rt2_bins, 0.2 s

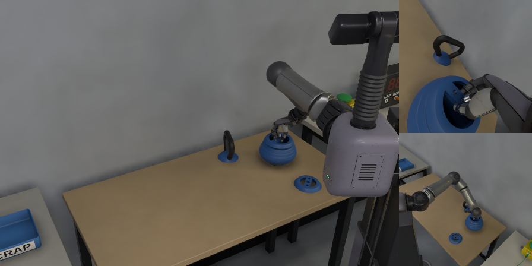R 155 -588 887, 7 8 -99, 72 -70 0, 18, tips 12 23 105, 18 54 105, 3 55 106, -10 55 102. Base. Camera 503 1086 1899, 0 -86 -51, -100 0 1

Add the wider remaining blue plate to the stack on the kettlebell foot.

0 128 127 126 128 128 128 245 128 128 128 128 128 128 128 128 128 128 128 128 128 128 128
